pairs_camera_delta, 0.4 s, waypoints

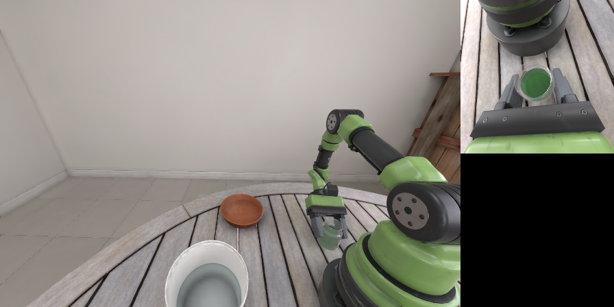R 284 227 469, -7 86 -50, -100 -4 7, 53. Camera 1180, 0 -91 -42

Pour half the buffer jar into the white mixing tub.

position x=+0 y=-5 z=-3 grip=-10
